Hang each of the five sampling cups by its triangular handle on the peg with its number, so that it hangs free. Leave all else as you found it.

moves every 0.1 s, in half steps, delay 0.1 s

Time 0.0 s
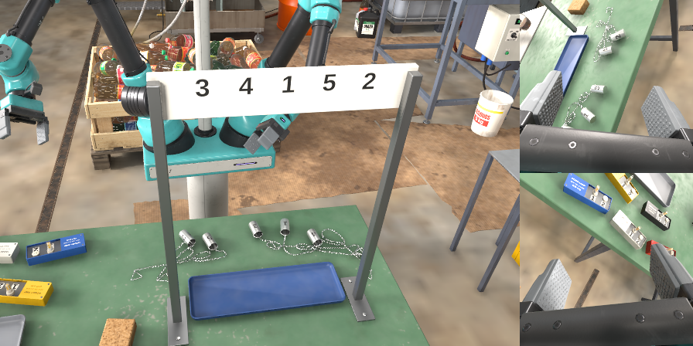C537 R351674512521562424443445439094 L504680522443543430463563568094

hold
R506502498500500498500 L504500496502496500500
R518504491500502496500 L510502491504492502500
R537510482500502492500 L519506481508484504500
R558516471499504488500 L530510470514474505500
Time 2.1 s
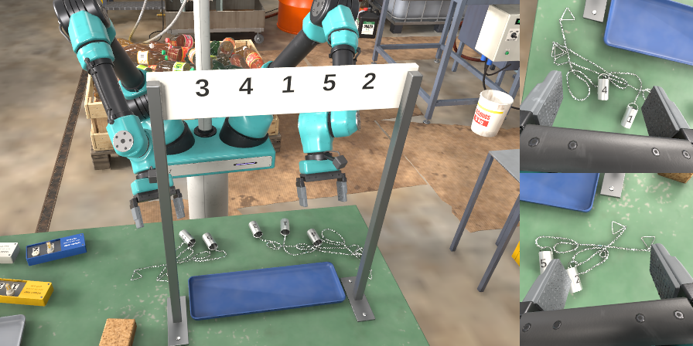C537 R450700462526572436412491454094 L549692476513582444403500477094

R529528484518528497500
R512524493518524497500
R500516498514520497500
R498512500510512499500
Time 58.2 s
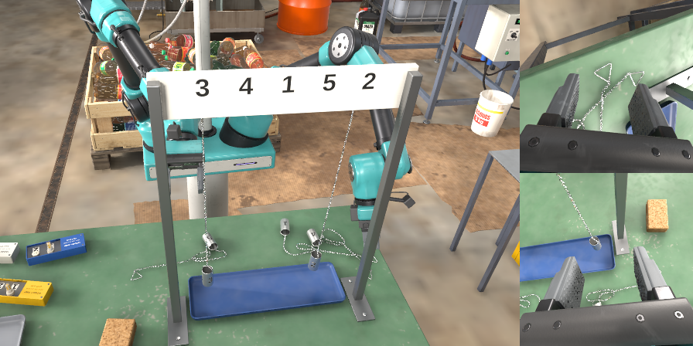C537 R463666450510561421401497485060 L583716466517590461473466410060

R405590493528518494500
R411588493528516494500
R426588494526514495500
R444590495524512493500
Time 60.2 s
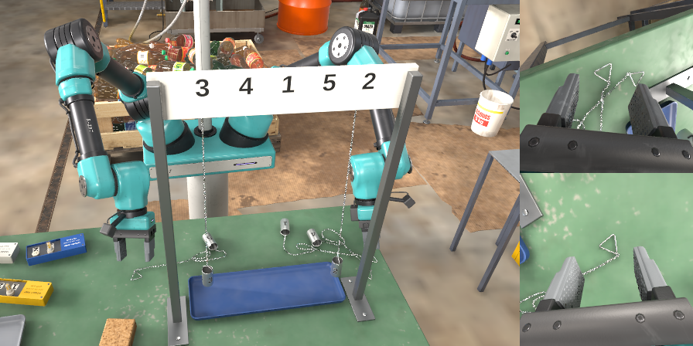C537 R433715448506590457401511510060 L583716466518590461473466410060

hold
hold
hold
hold
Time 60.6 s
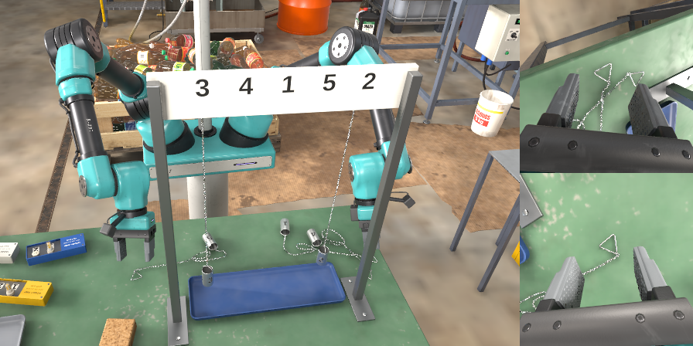C537 R433715448506590457401511510060 L583716466518590461473466410060

hold
hold
hold
hold
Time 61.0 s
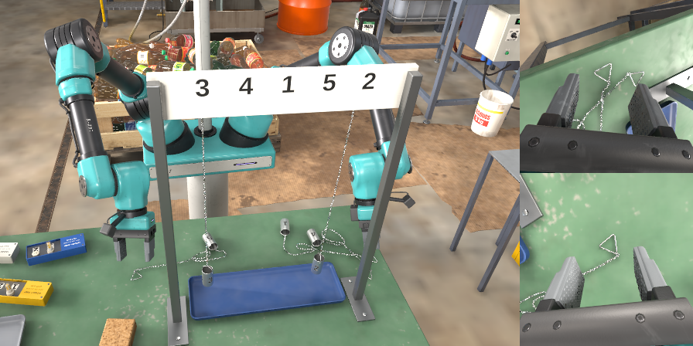C537 R433715448506590457401511510060 L583716466518590461473466410060

hold
hold
hold
L502502498506500504475
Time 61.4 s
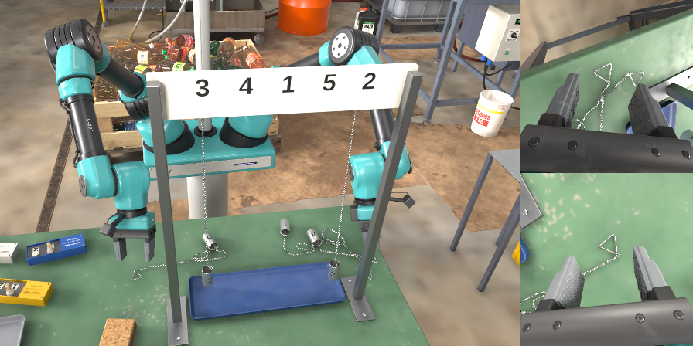C537 R433715448506590457401511510060 L583716466518590461473466410060

L504504496514500507500
L508510492527500511500
L511518489537500514500
R502500500502500500500 L511532487541500518500
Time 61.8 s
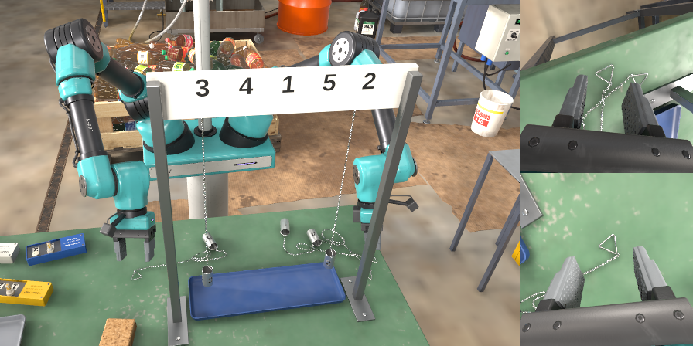C537 R433715448506590457401511510060 L584717466513595471474475407038

L509538487537500516500
L508540492527500511500
L504534496516498507500
L502524500
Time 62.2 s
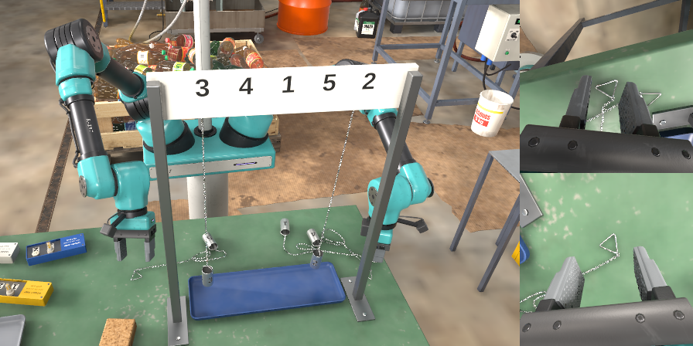C537 R434715448506591458401511510060 L586724463503600495475496403035

L500514500
L502508500
hold
hold
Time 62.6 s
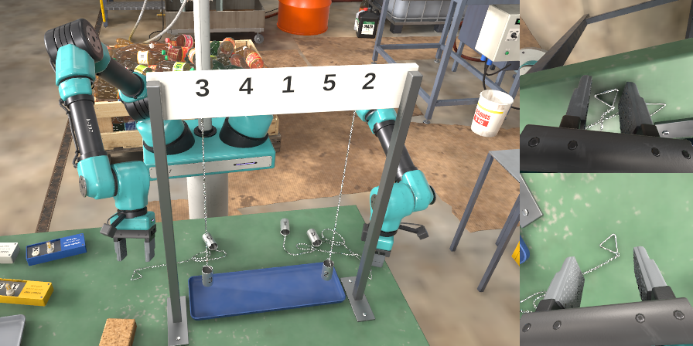C537 R434715448506590458401511510060 L586727463500600499476499403034

hold
hold
hold
hold
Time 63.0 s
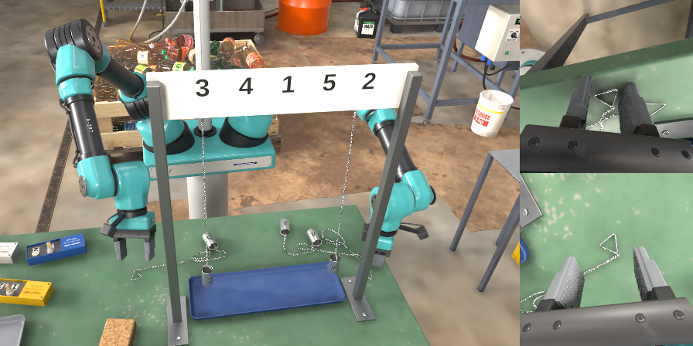C537 R434715448506591458401511510060 L586727463500600499476499403034

hold
hold
hold
hold
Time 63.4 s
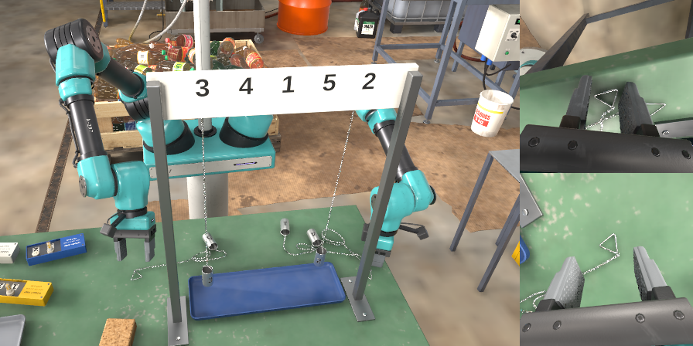C537 R434715448506591458401511510060 L586727463500600499476499403034

hold
L502508500502500498494
hold
L502508500500500498494
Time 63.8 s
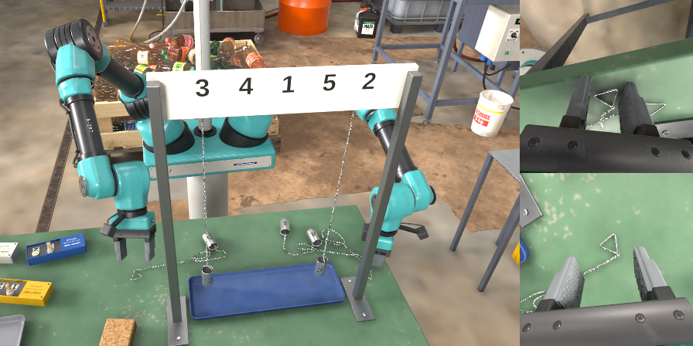C537 R434715448506591458401511510060 L586727463500600499476499403034

L502508504502500498494
R500500500 L502508504502500498500
L500508502502500498494
hold
